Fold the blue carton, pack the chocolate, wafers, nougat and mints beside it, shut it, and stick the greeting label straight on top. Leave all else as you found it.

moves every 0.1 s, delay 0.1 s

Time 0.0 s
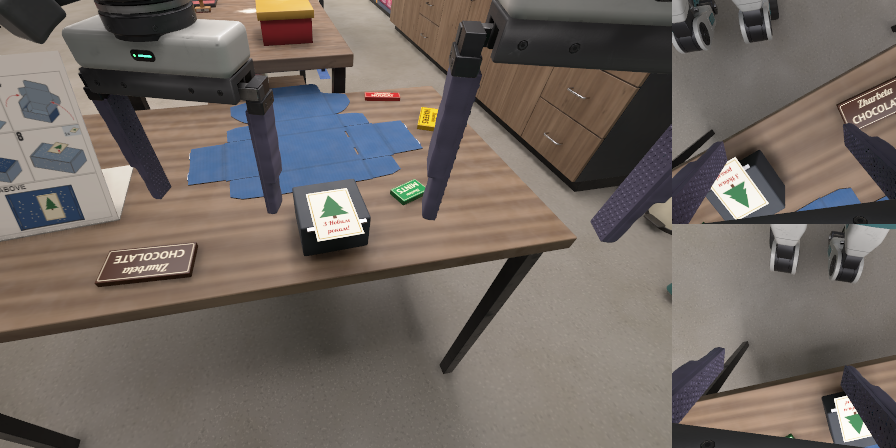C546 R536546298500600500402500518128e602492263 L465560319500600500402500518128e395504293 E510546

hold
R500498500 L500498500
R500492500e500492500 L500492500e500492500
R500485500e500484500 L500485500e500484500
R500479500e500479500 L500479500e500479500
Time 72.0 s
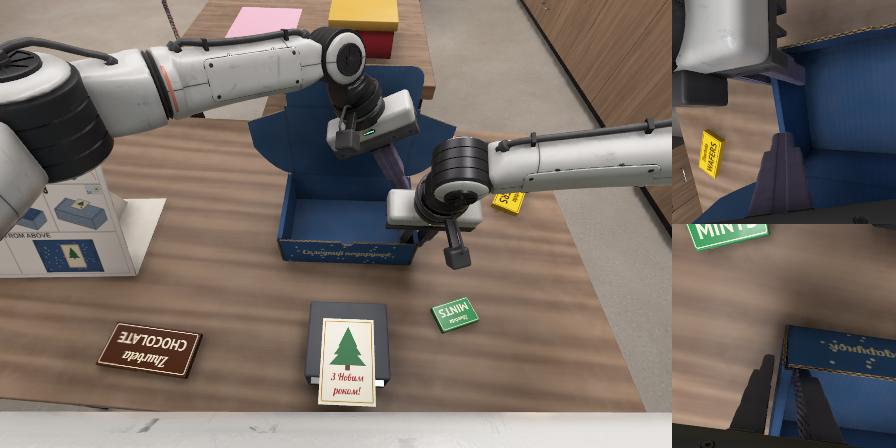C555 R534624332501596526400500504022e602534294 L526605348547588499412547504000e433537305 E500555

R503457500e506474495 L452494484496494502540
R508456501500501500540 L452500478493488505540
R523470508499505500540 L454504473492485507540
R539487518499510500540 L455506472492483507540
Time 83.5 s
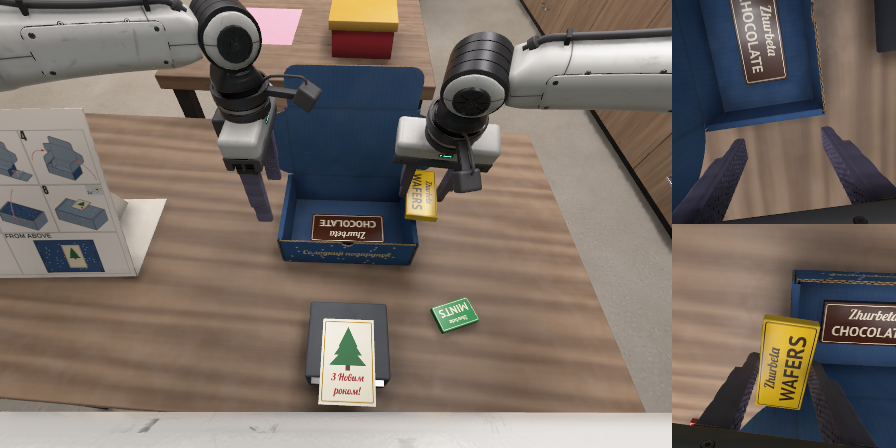C555 R535607344504597525401501513053e600525294 L468604339500600500496500400082e408526299 E500555

R455500498501492501500 L455500496
R472499499501495500500 L472500497
hold
hold
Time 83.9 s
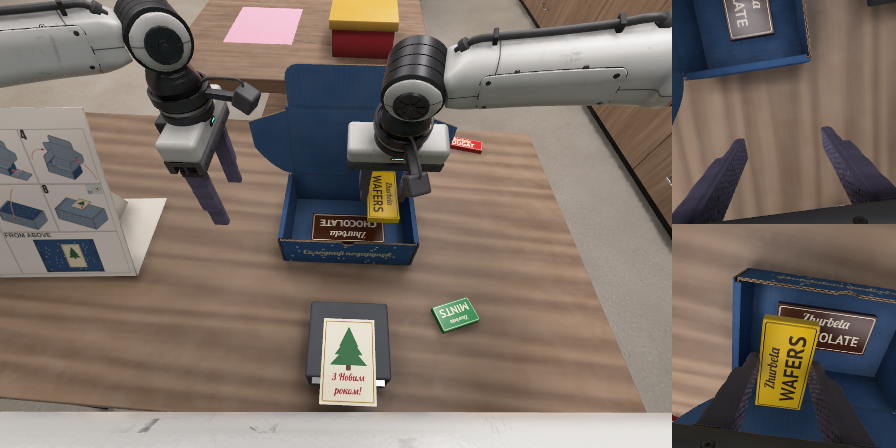C555 R519607343502596526400501504053e588525300 L453604337501600500496500400082e395526291 E500555

hold
R500522500
R500544499
R500549499 L500500501
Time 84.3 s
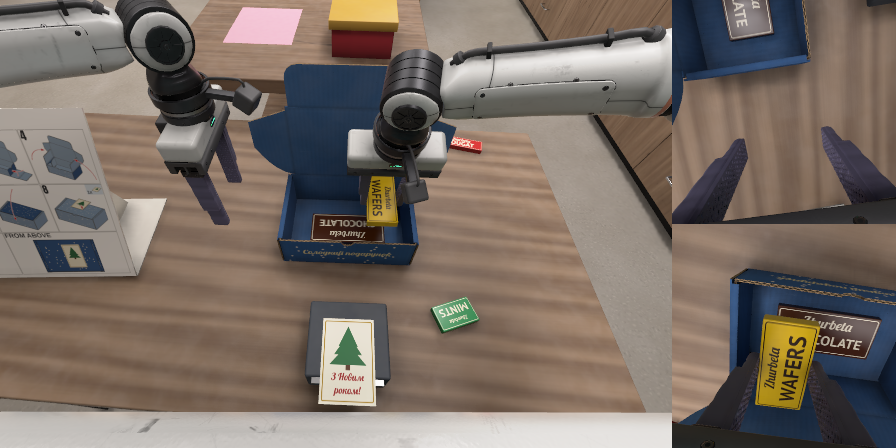C555 R520617343501597526400500504053e587530301 L453604337500600500496500400082e394526291 E500555

R500540500
R500527500e496512501
R500517500
R500508500
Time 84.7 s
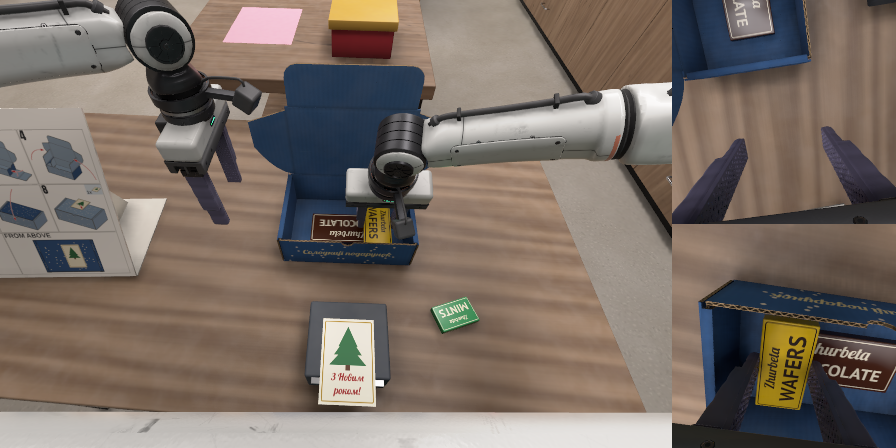C555 R520629343501596526400500504053e585536302 L453604337500600500496500400082e394526291 E500555

R500504500500500500514
R500501500
hold
hold
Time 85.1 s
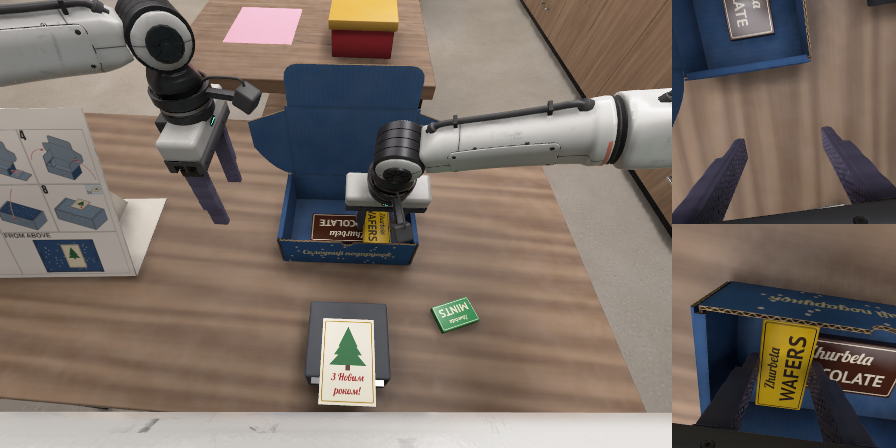C555 R519631343501596526400500504053e584538302 L453604338500600500496500400082e394526291 E500555

hold
hold
R500498500
R500488500
R500477500
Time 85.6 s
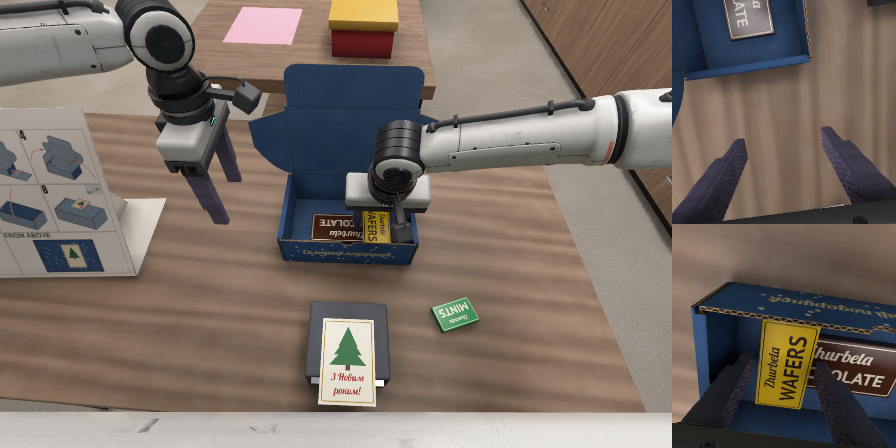C555 R519630343501596526400500504067e585537302 L453604338500600500496500400082e394526291 E500555

R501472500
R501471499
R501464498e504477498
R503459495499502500514
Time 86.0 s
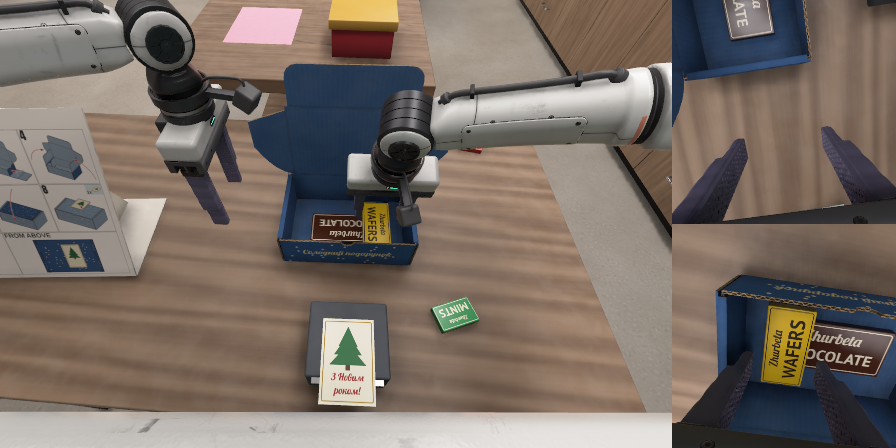C555 R520617343501596526400500504067e587529301 L453604337500600500496500400082e394526291 E500555

R509469486498509502500
R515486478496517504500
R520499472495523506500
R522505468494526506500
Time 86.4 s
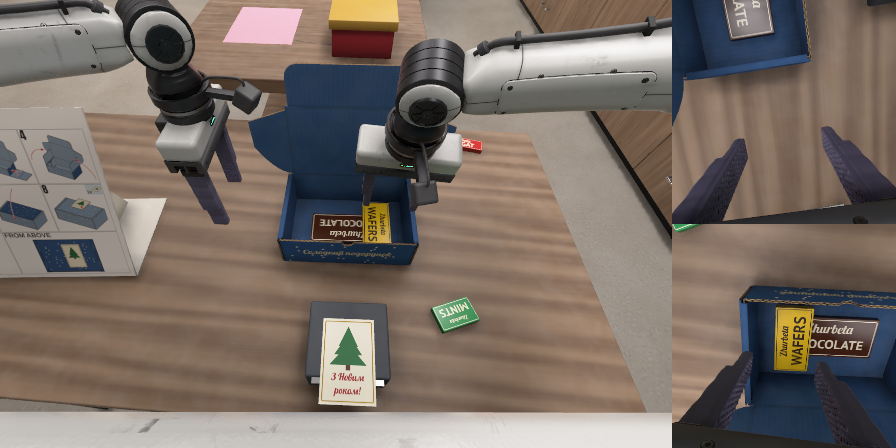C555 R523606337501597524402497517079e592525298 L453604338500600500496500400082e394526291 E500555

R524509465494527506500
R524510464494528505500e525504484
R525511463493528504500
R525511463493528503500
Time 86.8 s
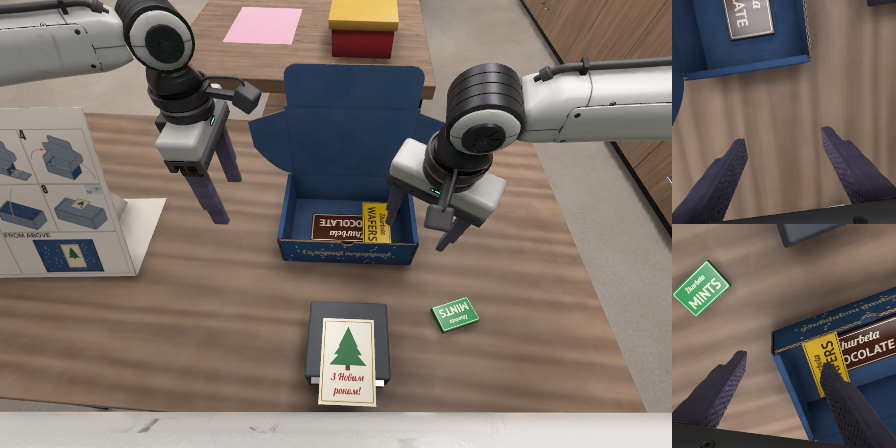C555 R534609323500599515417492555081e604527292 L453603338500600500496500400082e394526291 E500555

R525511463494528503500
R525510463494528502500
R525510464493528502500
R523510466494526501500e522505476
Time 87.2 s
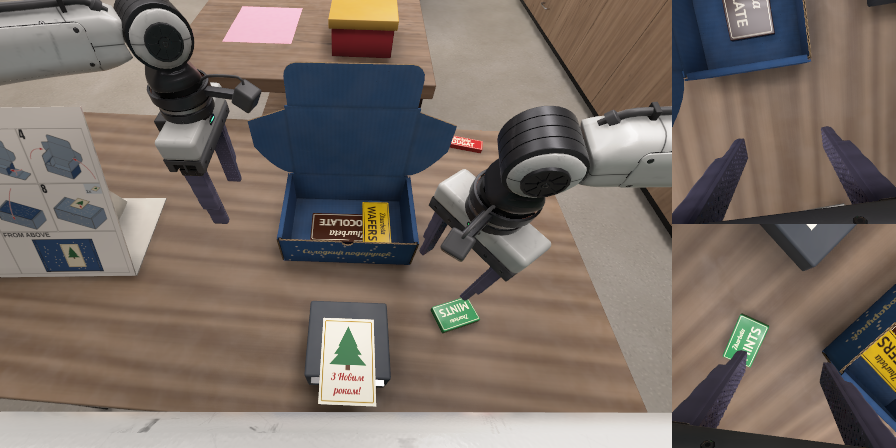C555 R545614306500600506448495585081e615530282 L453603338500600500496500400082e394526291 E500555

R514506479496517500500e512501486
hold
R500501499
R500500500
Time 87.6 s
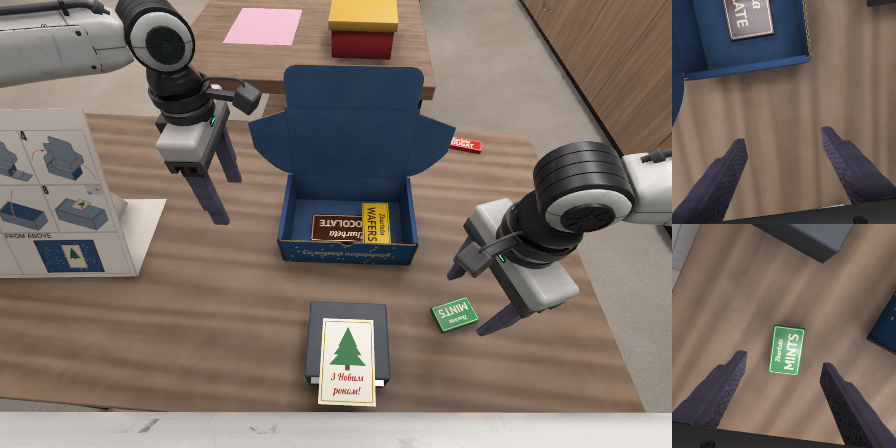C555 R551617297500600500471500596081e621532276 L453604338500600500496500400082e394526291 E500555

R500503500
R499522502
R499542503
R499541502
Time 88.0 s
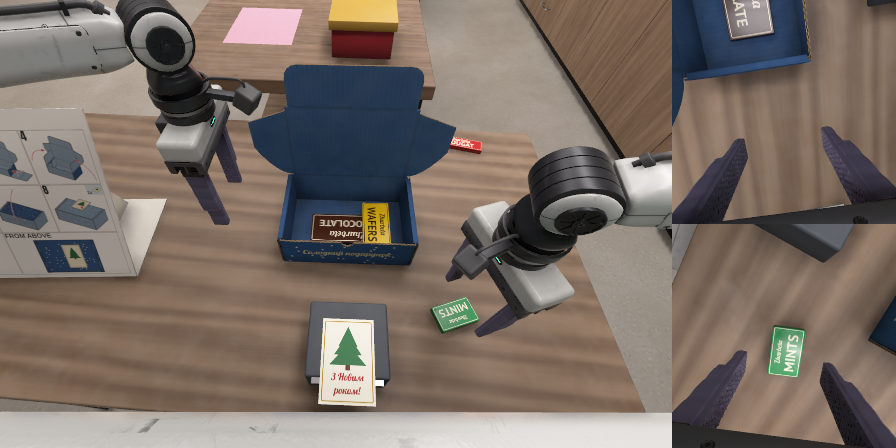C555 R551621297500600500471500596081e620534277 L453604338500600500496500400082e394526291 E500555

R500529501
R500517500e499504502
R500509500
R500504501
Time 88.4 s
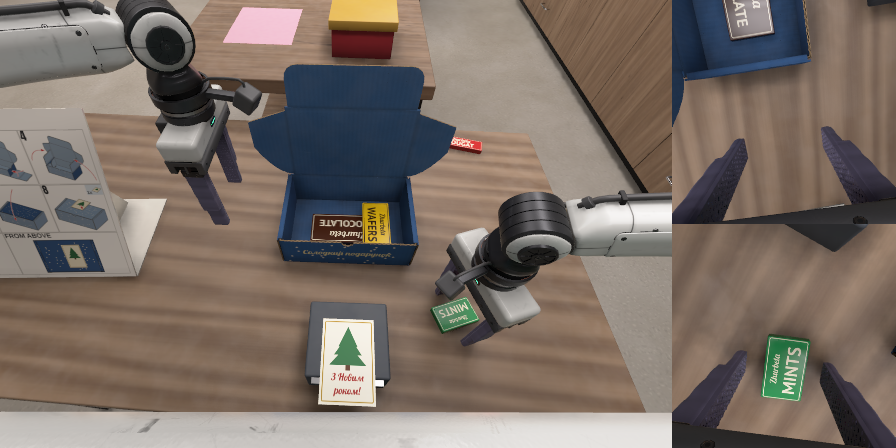C555 R551635298500600500471500596081e618540279 L453604338500600500496500400082e394526291 E500555

hold
hold
R500500499500500500460
hold
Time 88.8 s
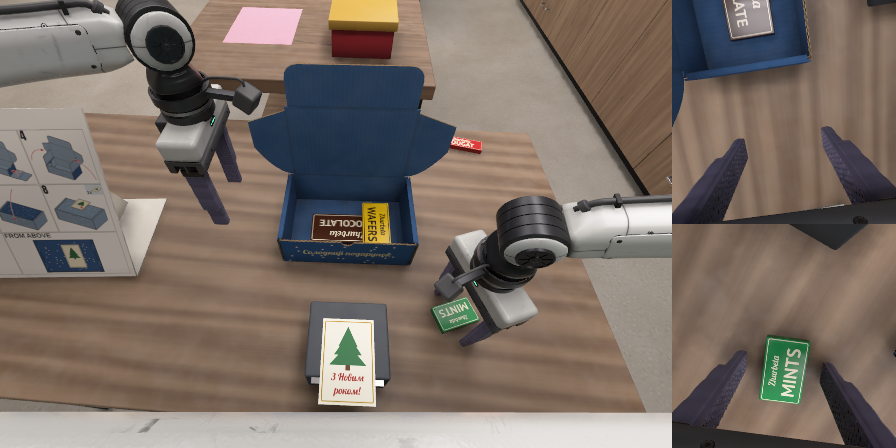C555 R551636298500600500471500596081e618540279 L453604338500600500496500400082e394526291 E500555

hold
hold
hold
hold
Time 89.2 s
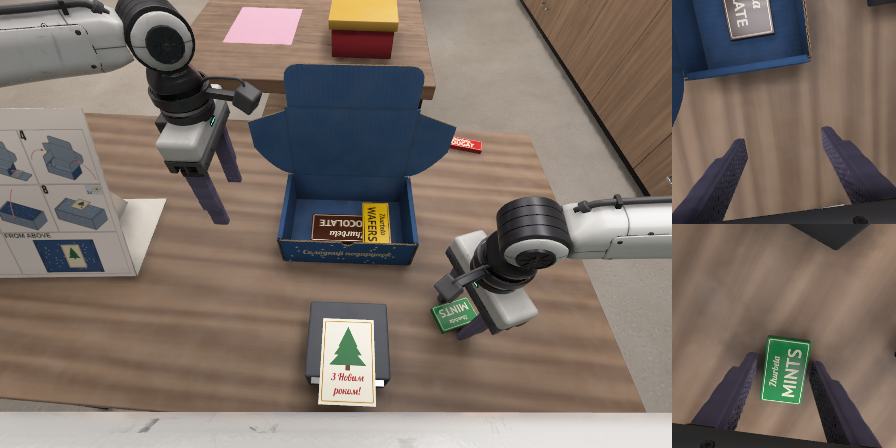C555 R551636298500600500471500596047e618540279 L453604338500600500496500400082e394526291 E500555

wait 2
R500497500500500500496 L496500499
R500484500 L477500498
R499469501 L457500496
R495460504 L447500494
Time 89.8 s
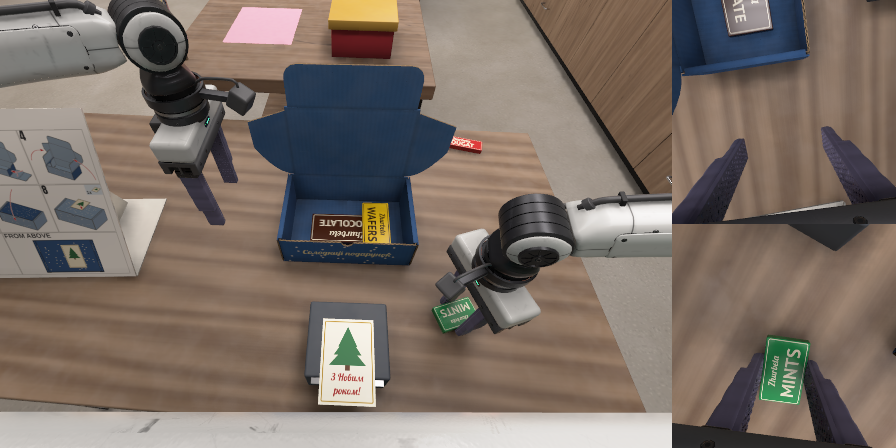C555 R551633297500600500471500596044e618539278 L448604337500600500496500400082e391526289 E500555

R490459507 L446500494e471498471
R479468515500503500500 L447500495
R469478523500506500500e473488529 L451500495e487500485
R463484528500507500500 L469501497e487502483
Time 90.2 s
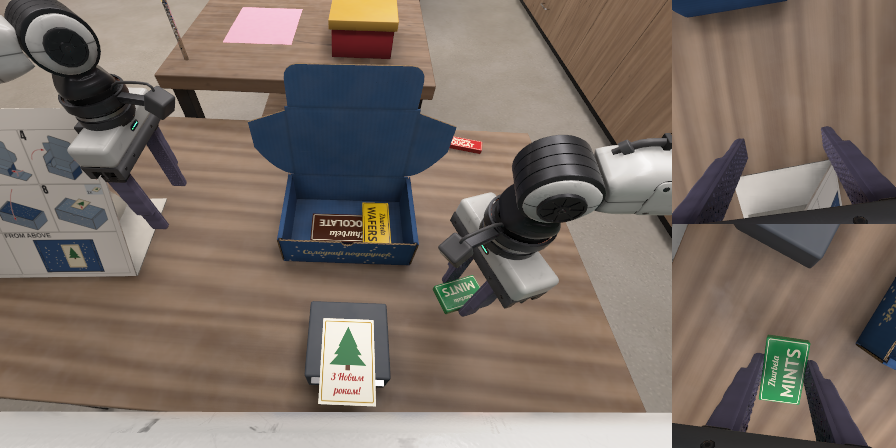C555 R544616303500600500474500597044e613531285 L423604335500600500496500400082e377526274 E500555

R462487530500506500500 L489500499
R462489529500506501500
R462489529501506501500
R462489529501506500500
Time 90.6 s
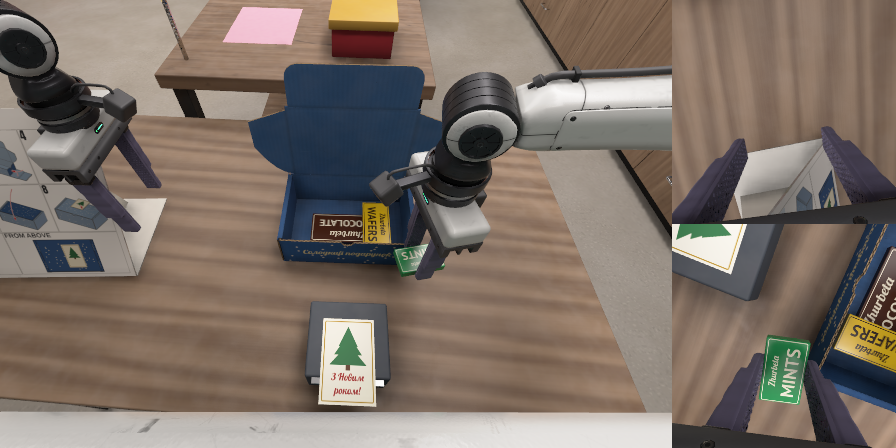C555 R527610315500600500483500599044e597530296 L418604334500600500496500400082e375527272 E500555

R462489529501506500500e460494518
R462491529501507501500
R462493529501507501500
R462496529500506500500
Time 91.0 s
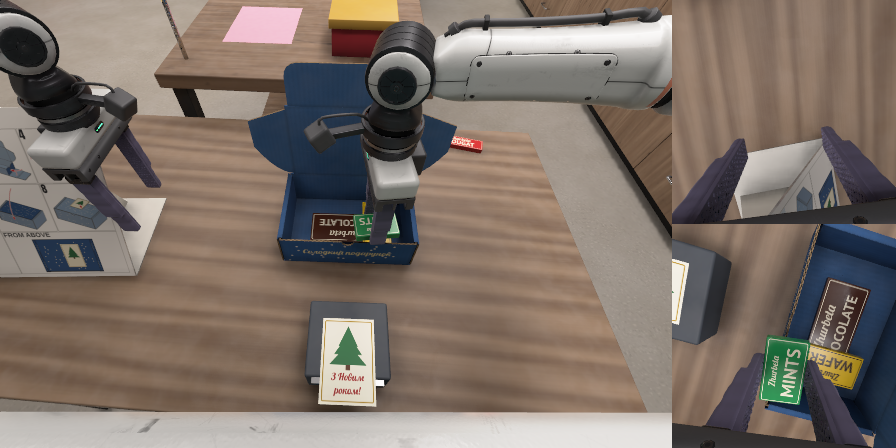C555 R513605326500600500492500600044e583528302 L418603334500600500496500400082e376527272 E500555

R461500530500505500500
R461505530501506501500
R465508528502506501500
R479506517
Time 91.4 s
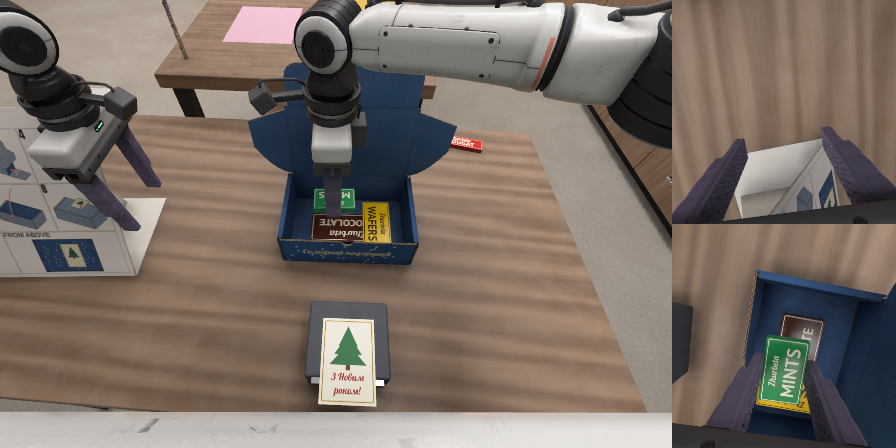C555 R496605339500600499501501600044e562530306 L418603334500600500496500400082e376527272 E500555

R493502506
hold
hold
R502523501e499508500
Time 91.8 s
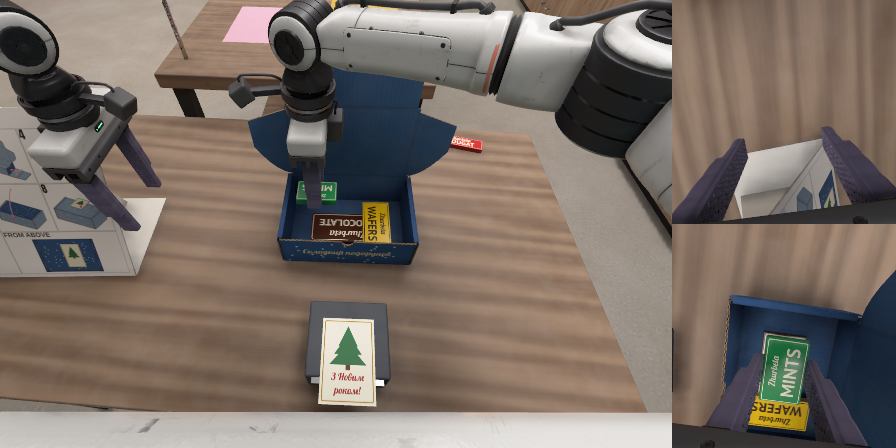C555 R490607343500600501504500600044e555532306 L418603334500600500496500400082e375527272 E500555

R502544501e497520499
R502550500e495525499
R501543500
R500530500
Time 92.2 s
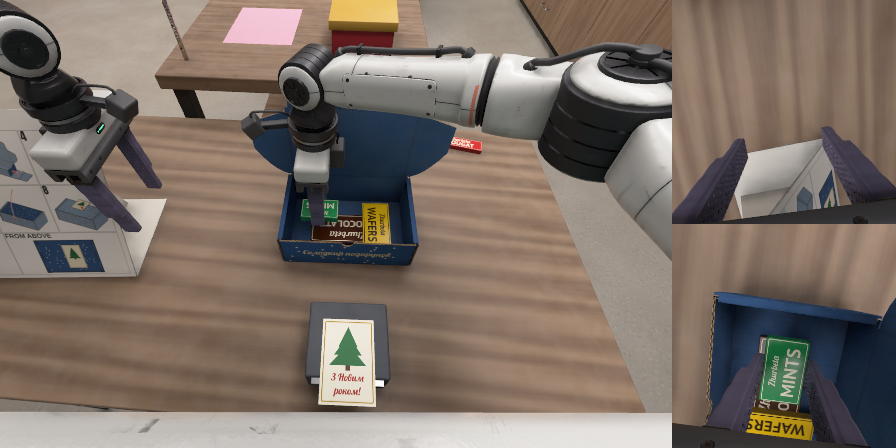C555 R491622343500600500504500600044e554539305 L418604334500600500496500400082e375527272 E500555

R500517500500500500500
R500509501
R500504500500500500513
R500501500
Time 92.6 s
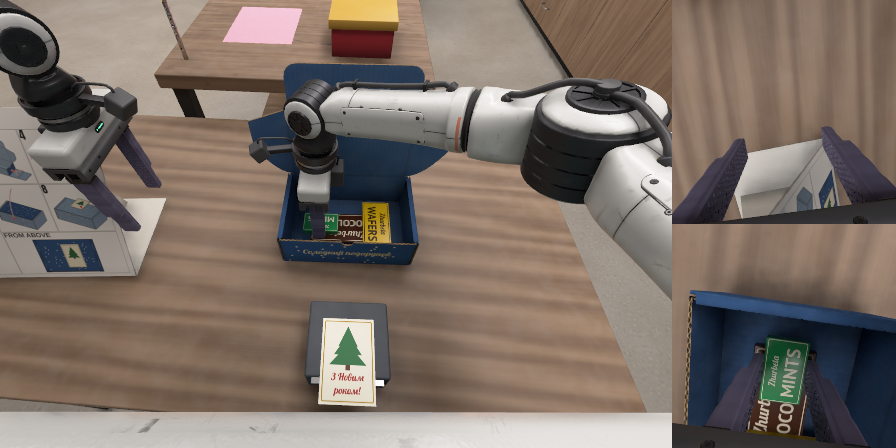C555 R491631343500600500504500600044e553544305 L418603334500600500496500400082e375527272 E500555

hold
hold
hold
hold
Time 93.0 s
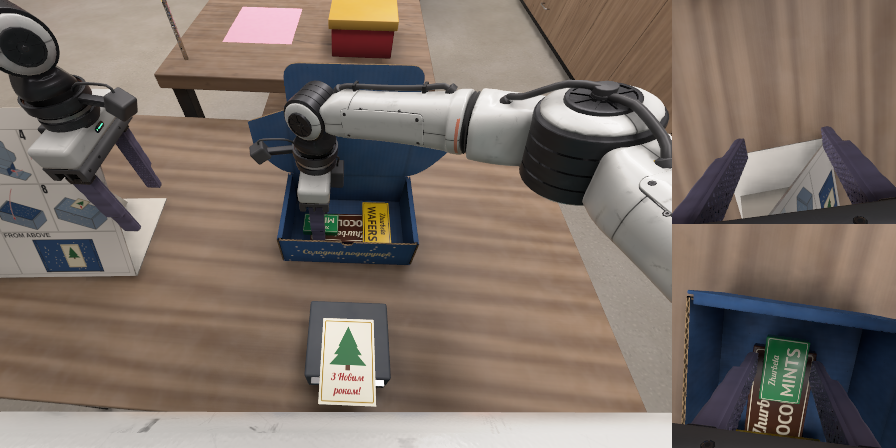C555 R491631343500600500504500600057e553544305 L418603334500600500496500400082e375527272 E500555

R500498500 L501500501500502500460
R500487500 L506496505500514499460
R500476500 L512492510500526498460
R500470500 L515490512500531497500
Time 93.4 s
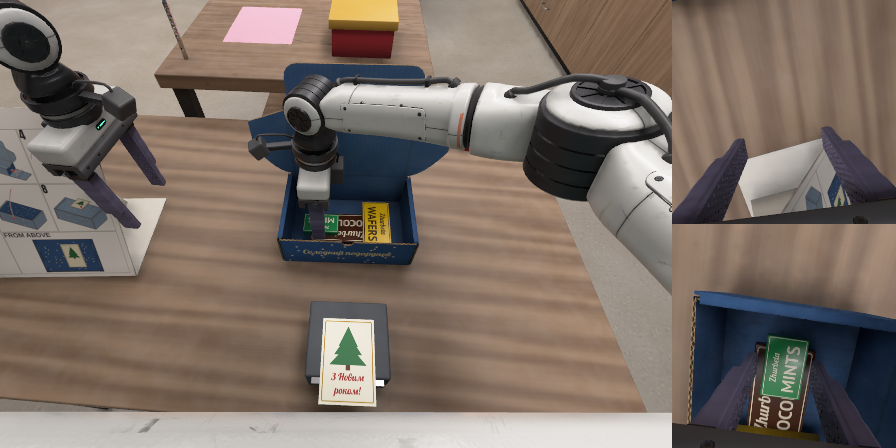C555 R491627343500600500504500600057e553543305 L419602335501600500482500402080e376527273 E500555

R501469499e505481502 L515491511500531497471
R502461497e507474502 L515491511501531497500
R505455493500499499540e512474502 L515491512501532497500
R511465485502490499540e521479500 L515490512502532497500e507499507
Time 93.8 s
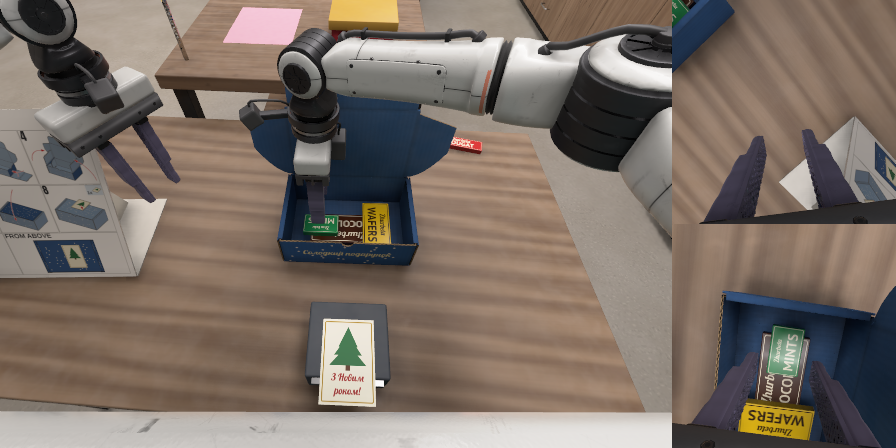C555 R491612343500600501504499600057e556535306 L426599341505600499439502421040e380527278 E500555

R516481477503479499540 L515491512502532497500e510499510
R521491472503473498540 L515490512502532497500e512498512
R524496469504470497540 L515490512502532497500e511498510
R526500467504468496540 L514491512503531497500e512498511
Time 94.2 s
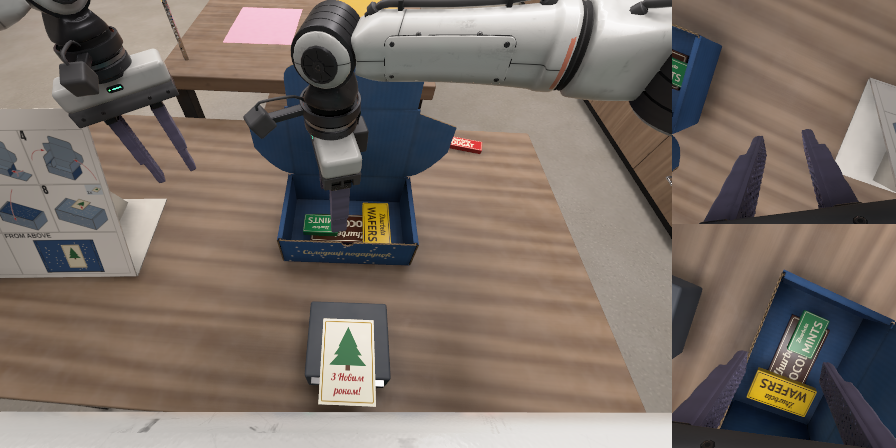C555 R499604332501600506472494596091e567527305 L433594346509600498409508459040e385525283 E500555

R527500470504468495530 L515491512503531497500
R528500478503469494500 L515490512504532497500
R530500487503469494500 L514491512504532497500
R532500498503469493500 L514491512504531496500
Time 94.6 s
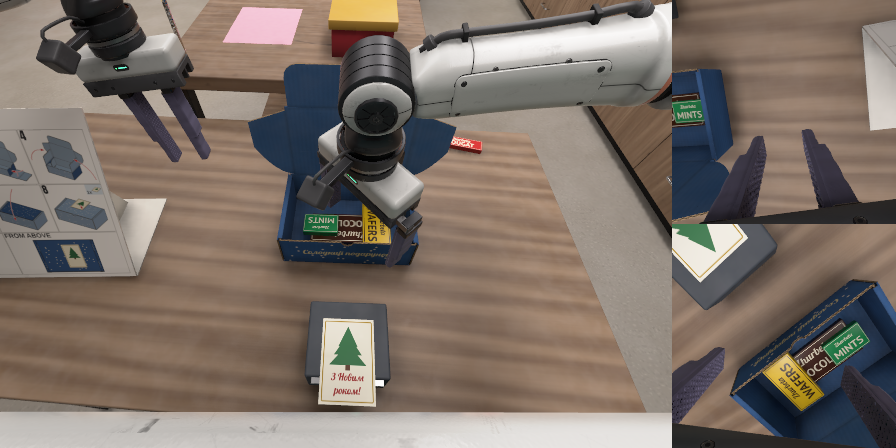C555 R511603321503599514431492572128e581524303 L439590351513599497401513506040e390525288 E500555

R533501507503469493500e526493489 L515490512504531496500
R535501516503470492500 L515490512505532497500
R536500522503470491500 L515491512505532497500
R536500525503470491500 L515491511505531496500
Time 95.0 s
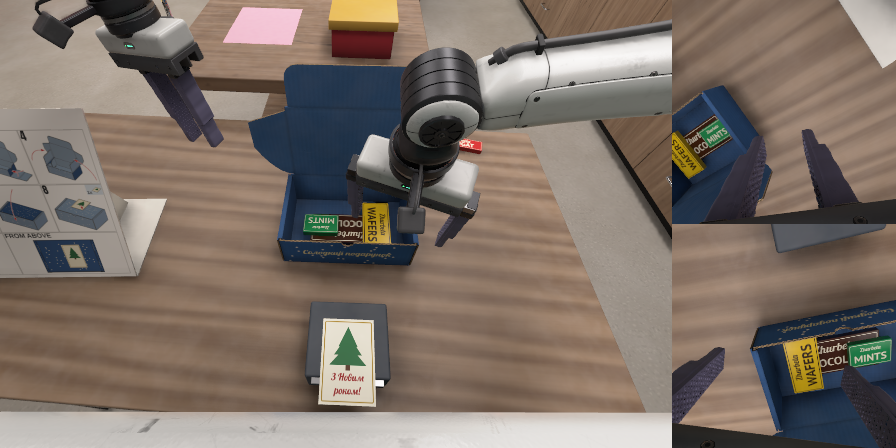C555 R526604326506598521405498533128e593522298 L445586356517598496416516551040e397525293 E500555

R536500527503470491500 L515491511505531496500e515496507
R536499526503470490500 L515491512506531496500
R536500526503470489500 L515490513507531496500
R537500526503470488500e517495486 L514490512507531496500
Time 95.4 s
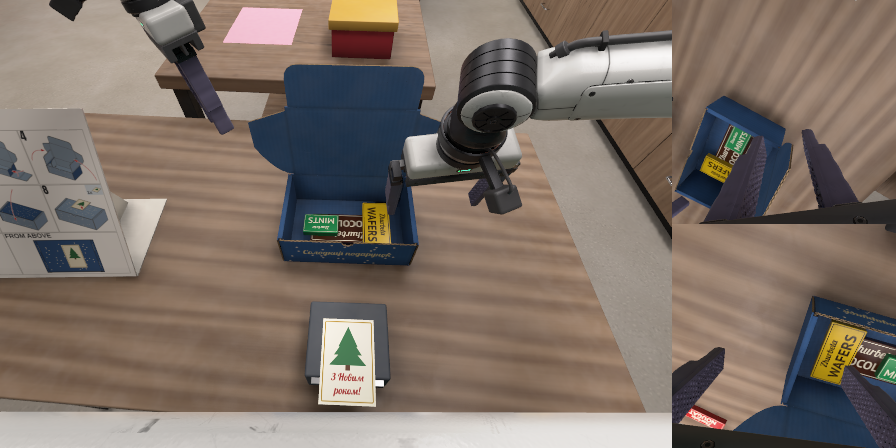C555 R543604338508595529403514482128e606521290 L453581362522598495455514588040e406524298 E500555

R537500526503470488500 L514491512507531496500
R536499527503470488500 L515490512507531496500
R536500526502471487500 L514491511507529496500
R536500526502471486500 L508495507505518497500
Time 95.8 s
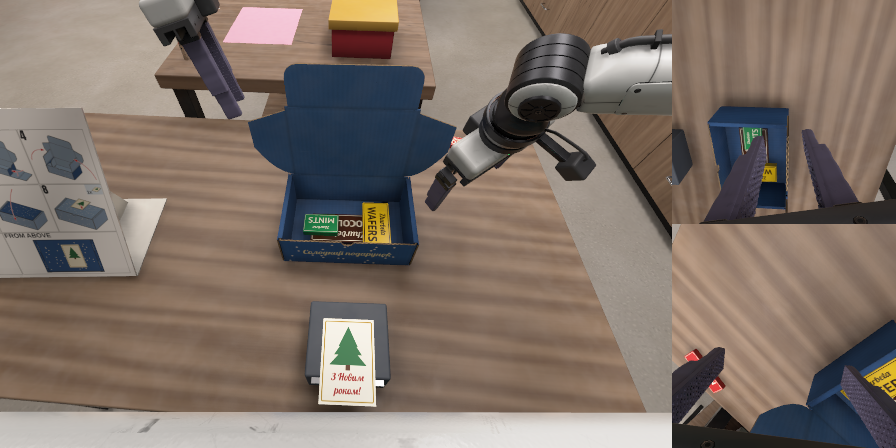C555 R558603349509593536420529447128e611520285 L458577366525597494494508600040e413524301 E500555

R536500526502471486500 L502499502
R536499526502471485500e509498490
R536500526502472485500e507498492
R536500526502472484500e506499493
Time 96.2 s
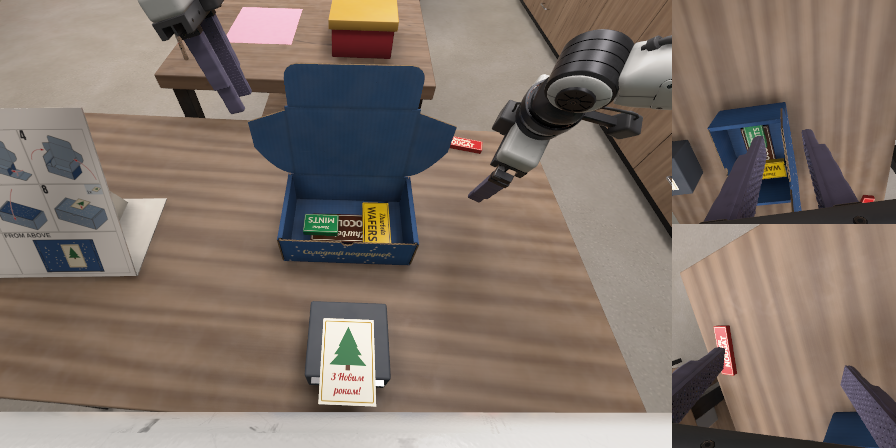C555 R573603360512590543458544421128e616520281 L460576368526596494505504600040e416524302 E500555

R536500526502472484500
R536499527501473483500
R534500526501474483500
R527502527501473482500
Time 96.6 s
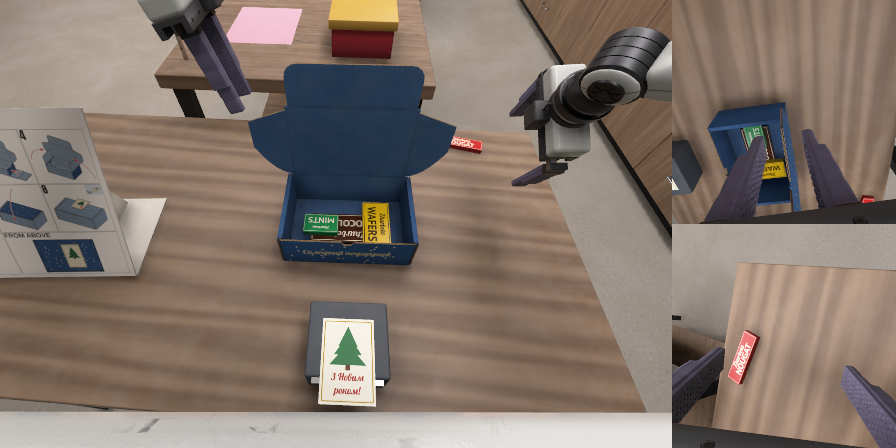C555 R589603372514586550504550413128e618521278 L460576368526596495504504600040e416524302 E500555

R521505528501473481500
R510507530501474481500e491511512
R501510530501475481500e486512517
R491513531501475480500e478509523
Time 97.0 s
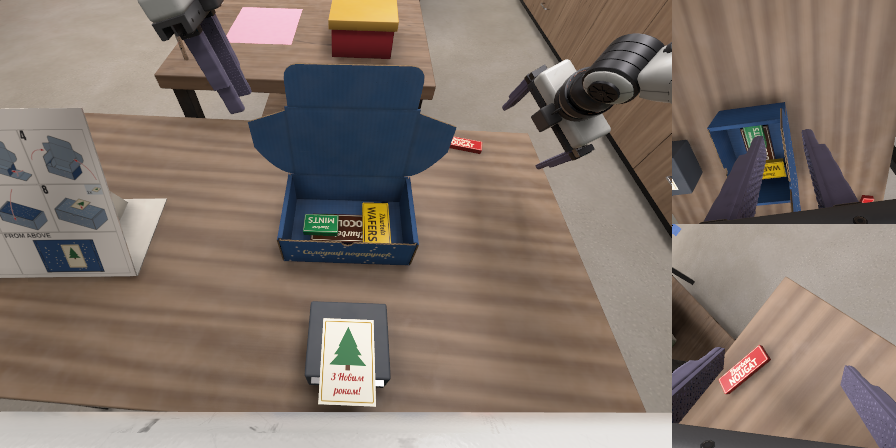C555 R596606384515581556550543425128e616524281 L460576368526596495504504600040e416524302 E500555

R483514533501475480500e472508526
R477515534500475479500e470516525
R475516533500476479500e468520524
R475518533500477479500
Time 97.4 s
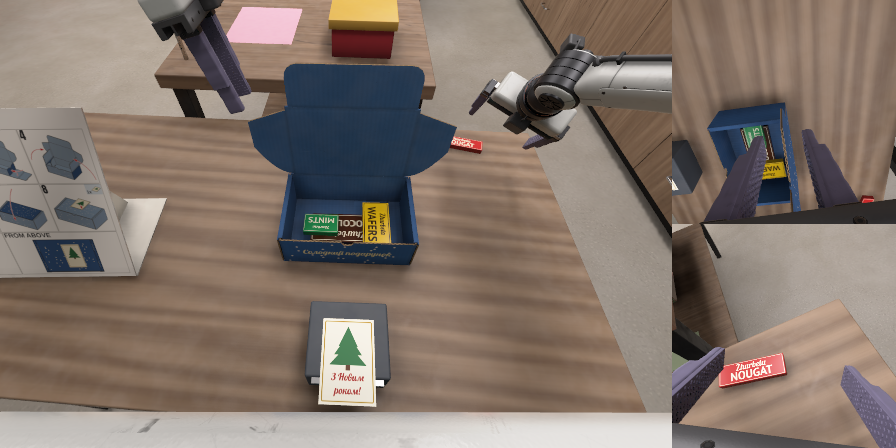C555 R589612398517576562584521451128e605528291 L460576368526596495504504600040e416524302 E500555

R476516531500479480500
R484510519500487487500
R494503507501495495500
hold
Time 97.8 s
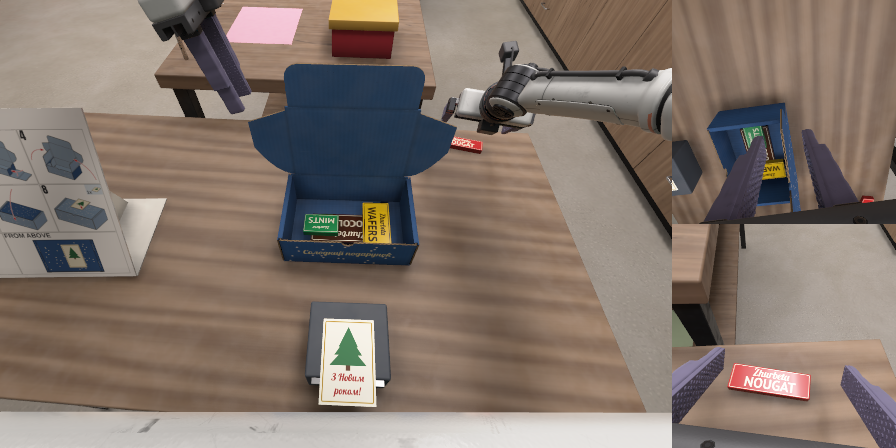C555 R581618409519572567596499474128e590536300 L460577368526596495504504600040e416524302 E500555

hold
R494516505
R488530510
R490534508
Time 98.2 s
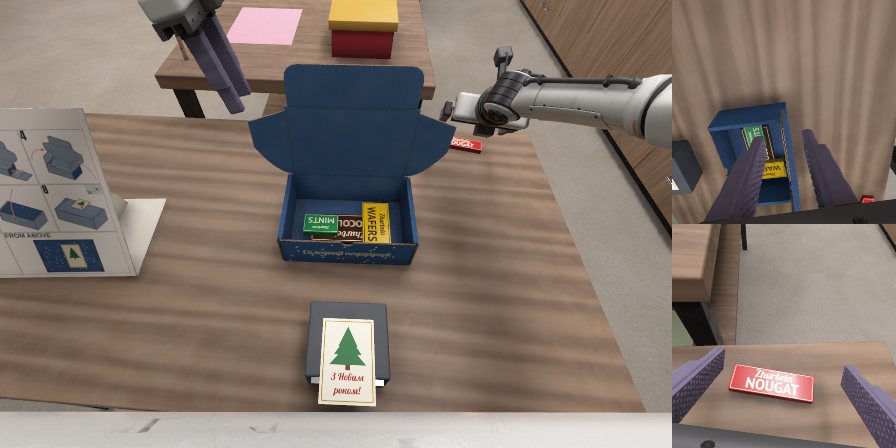C555 R579622410518572567596500474128e588538300 L460576368526596495504504600040e416524302 E500555

R497527503
R500518500
R500511500
R500506500
